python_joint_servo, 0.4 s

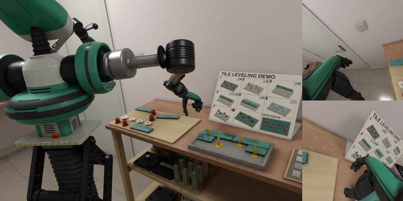R joints 67 103 -96 119 -146 57 -84, 342 -529 959, 2 -3 -100, 60 -80 4, 56, tips 15 11 124, 24 83 125, 6 83 125, -10 40 67, -21 39 60. L joints 86 19 -50 87 48 -106 47, 548 60 1295, 0 0 -100, -100 0 0, 96, tips 15 12 123, 21 -106 124, 4 -106 125, -13 -107 122, -28 -104 102. Torso joints 374. Base. Camera -705 -555 1412, 92 21 -33, 18 -97 -13
right.servo_j([1.176, 1.795, -1.678, 2.079, -2.549, 0.999, -1.474])
right.gripper.move(0.056)
right.move_thumb(0.015, 0.011, 0.124)
right.move_index(0.024, 0.083, 0.125)
right.move_middle(0.006, 0.083, 0.125)
right.move_ring(-0.010, 0.040, 0.067)
right.move_little(-0.021, 0.039, 0.060)
left.servo_j([1.502, 0.334, -0.867, 1.522, 0.829, -1.854, 0.822])
left.gripper.move(0.096)
left.move_thumb(0.015, 0.012, 0.123)
left.move_index(0.021, -0.106, 0.124)
left.move_middle(0.004, -0.106, 0.125)
left.move_ring(-0.013, -0.107, 0.122)
left.move_little(-0.028, -0.104, 0.102)
torso.move(0.374)
base.move(0.000, 0.000, 0.000)

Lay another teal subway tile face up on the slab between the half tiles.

right.servo_j([1.171, 1.592, -1.606, 2.016, -2.522, 0.920, -1.692])
right.gripper.move(0.057)
